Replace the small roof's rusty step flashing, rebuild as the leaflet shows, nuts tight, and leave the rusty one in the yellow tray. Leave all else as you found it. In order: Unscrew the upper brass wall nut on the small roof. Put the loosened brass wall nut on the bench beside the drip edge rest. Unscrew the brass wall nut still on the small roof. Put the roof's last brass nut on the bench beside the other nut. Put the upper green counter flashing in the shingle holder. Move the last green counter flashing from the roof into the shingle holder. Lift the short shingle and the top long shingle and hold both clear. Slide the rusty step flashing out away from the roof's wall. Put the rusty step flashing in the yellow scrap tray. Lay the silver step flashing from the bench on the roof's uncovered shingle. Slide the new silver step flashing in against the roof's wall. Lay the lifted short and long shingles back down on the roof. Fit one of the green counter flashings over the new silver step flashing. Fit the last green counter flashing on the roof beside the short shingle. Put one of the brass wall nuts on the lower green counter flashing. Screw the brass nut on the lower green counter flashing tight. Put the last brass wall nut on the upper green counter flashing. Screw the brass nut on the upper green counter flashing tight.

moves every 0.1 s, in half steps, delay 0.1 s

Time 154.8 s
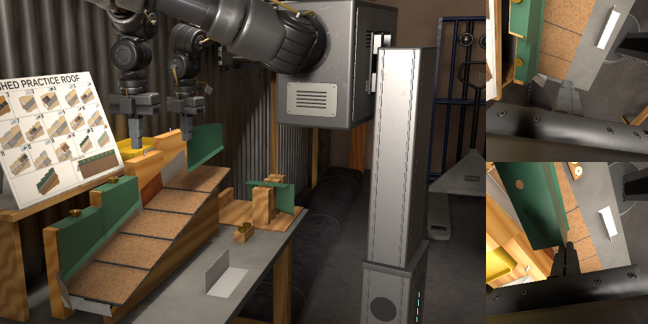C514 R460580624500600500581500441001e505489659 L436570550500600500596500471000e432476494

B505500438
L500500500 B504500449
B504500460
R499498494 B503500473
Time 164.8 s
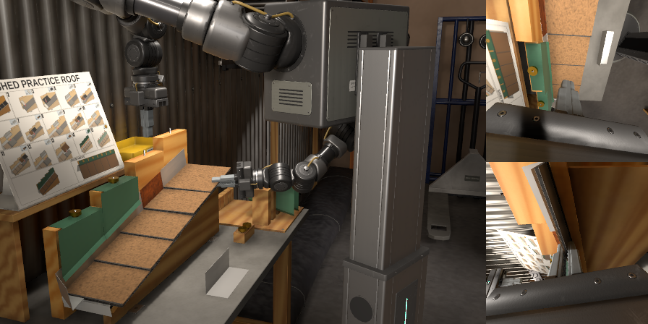C514 R475618641400508502508598520005e590584670 L436570583500600500586500449000e419476529

R525462524 L502500500
R535462551 L503508508502498502500
R540466574e541458550 L505520523505496505500
R539468592e543450553 L506540543511494508500
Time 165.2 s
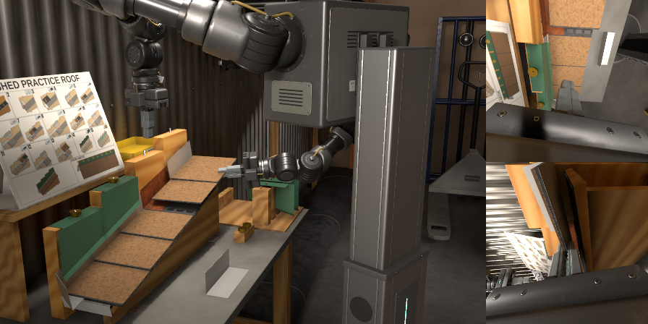C514 R481611648400508502509598520005e595580677 L436571584499600501586502450000e419476530

R537474596e546450547 L505560563515492510500
R537476596e547452541 L505578579519488511500
R537474596e545454537 L508588590522486513500
R537474594e544454530 L509592594524484516500
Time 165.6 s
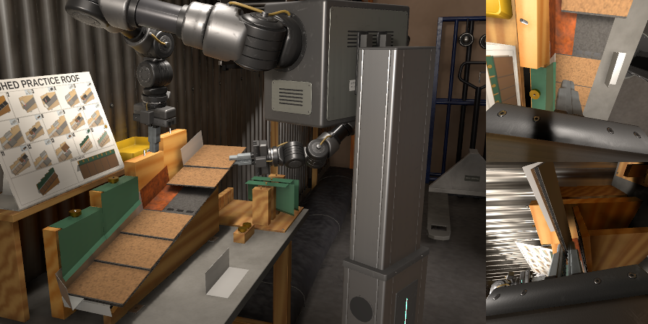C514 R489606669400508502508598520005e605568688 L438585599491599512589513457000e418485542

R536474588e539458524 L509590592524484516500
R532476577e532466519 L508580584522486515500
R526482562 L508568570518490513500
R516486541 L505546549513492508500
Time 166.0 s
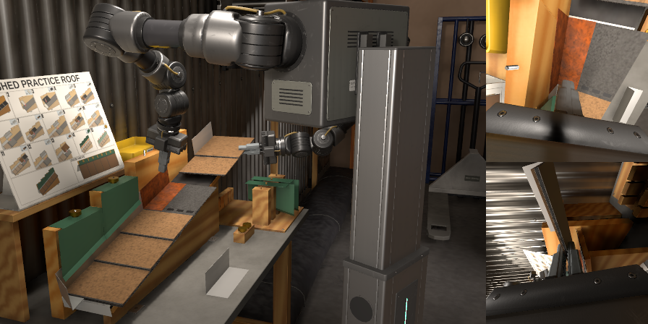C514 R497601687400508502508598519005e614558694 L440604618479594526591529470000e421501560

R509488523 L502528529509496505500
R505492509 L500512512
hold
hold
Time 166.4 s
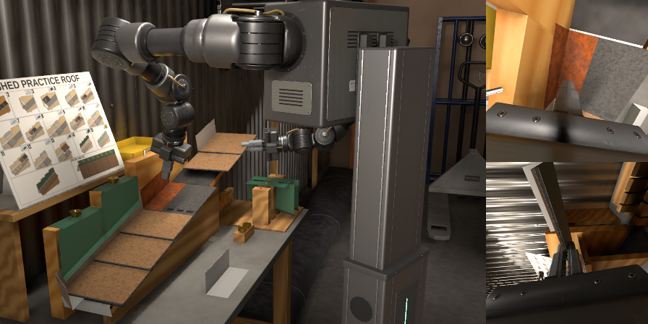C514 R499600692400508502508598520005e617555695 L440609624475592530591533474000e423508566

hold
R500498500 L502512502
L503528505
L507550507500498500500
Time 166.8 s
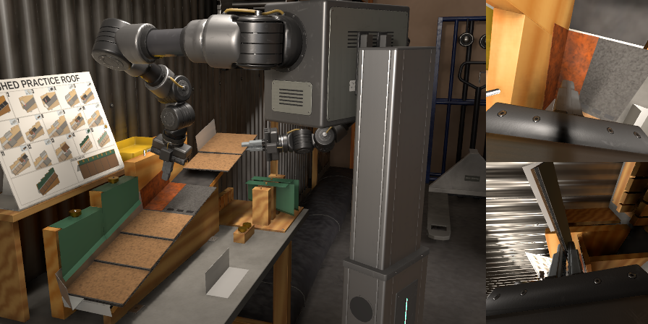C514 R499600692400508502508598520005e617555695 L440611624475592530591533474000e423509566

L507562511
L507556509
L507540507
L514520498
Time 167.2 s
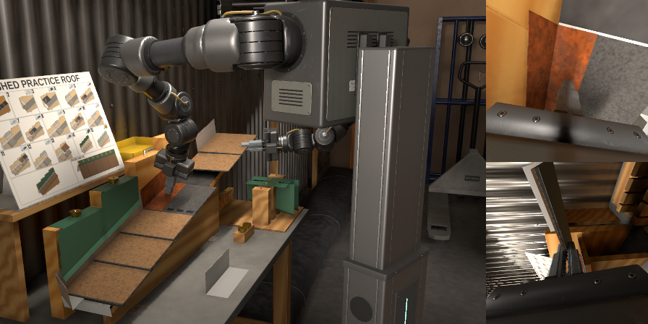C514 R499600692400508502508598520005e617555695 L442623626475592530591533475000e426519569

L526504489e509504511
L545502482e512502518
L558502478500500500500
L564502477
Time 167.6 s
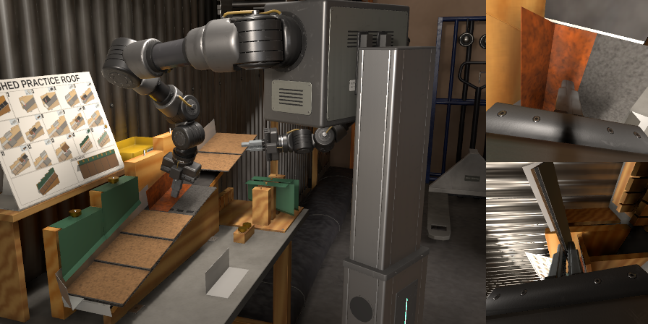C514 R499600692400508502508598520005e617555695 L448624624474592530591534475000e427521571

L559502480
L545502484
L528502488
L513498492
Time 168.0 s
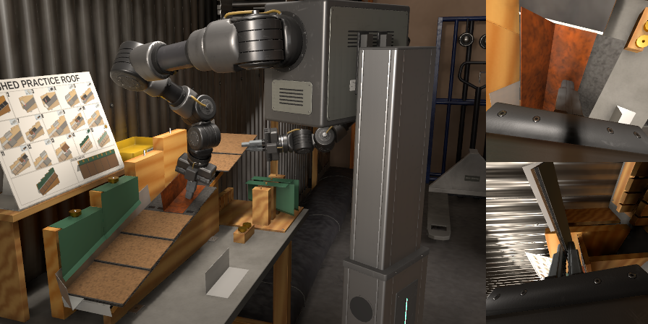C514 R499600692400508502508598520005e617555695 L458624620474592530591534475000e431523576

L505494495
L498488498
L498488498
L500492498
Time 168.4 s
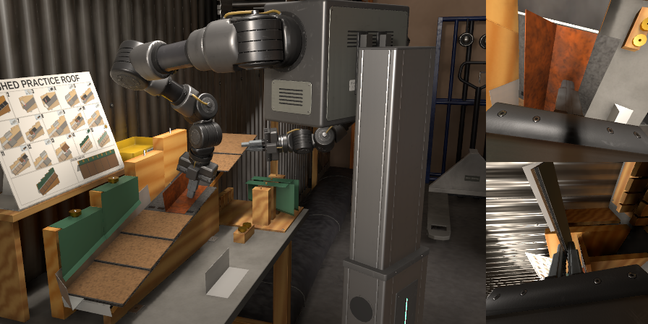C514 R499600692400508502508598520005e617555695 L459623619474592530591534475000e431522577

R500496498
hold
hold
L500490498502502498526
L501478496503502492500
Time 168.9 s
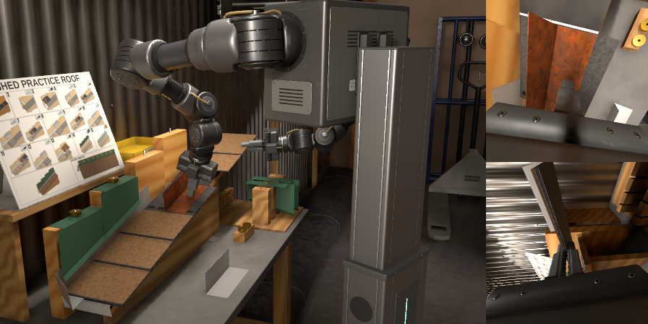C514 R499600692400508502508598520005e617555695 L459622619474592530591533475000e431521577

L499458492506504487500
L496444487511506479500
L478442481517510466500
L455450475520512458500
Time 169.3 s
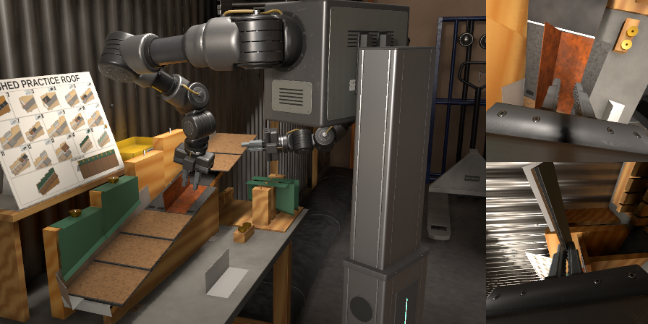C514 R499600692400508502508598520005e617555695 L459614618484592535593526474026e424516566

L440474479522514459500e458506326
L441502486521512463500e482520372
L464528497513506478500e497534437
L491544507505502493500e503536490
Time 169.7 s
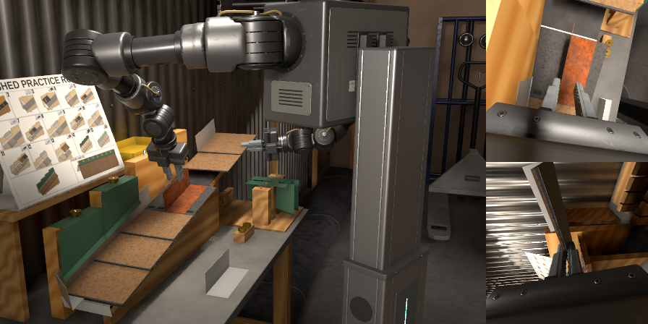C514 R498600691400508502508598520005e617555695 L448608614515586548594502467026e414516532

L505540511
L505528507
hold
L499504496
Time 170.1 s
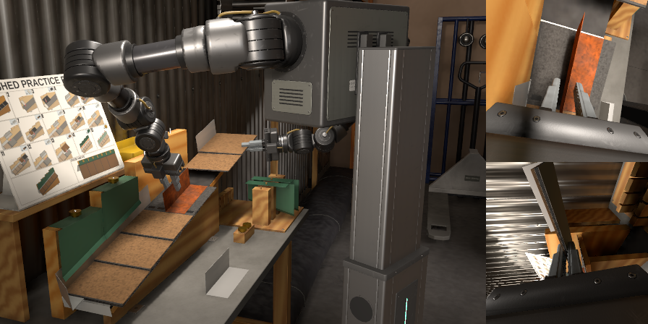C514 R499600692400508502508598519005e617555695 L447616616518585550594500466026e415523532

L499500496
hold
hold
hold
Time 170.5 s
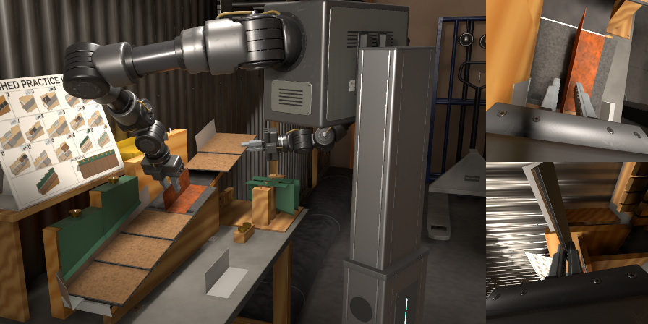C514 R499600692400508502508598520005e617555695 L447617615518585550594500466026e415523532

hold
hold
L500500498500500500474
hold
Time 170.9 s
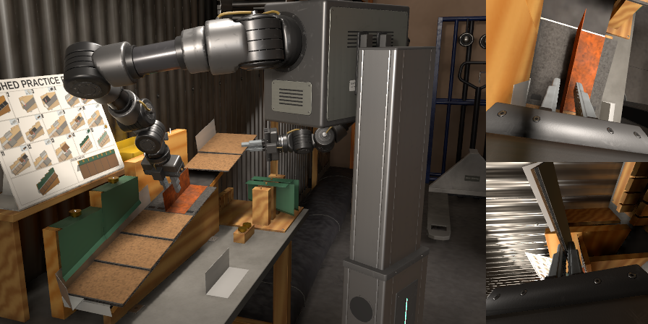C514 R499600692400508502508598520005e617555695 L447617615518585550594500466026e415523532

hold
hold
hold
hold
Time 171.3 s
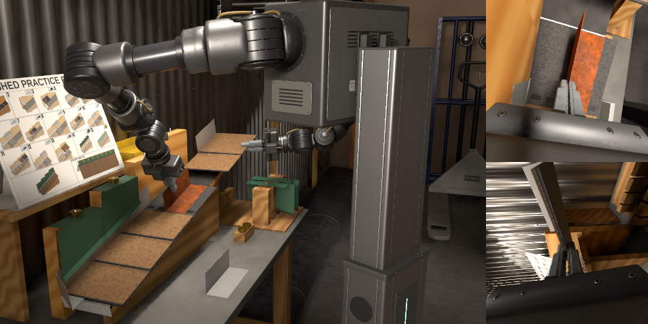C514 R499600692400508502508598520005e617555695 L447617615518585550594500466001e415523532

L500496498
L501486496
L499470496
L499444496
L498418500498498502500
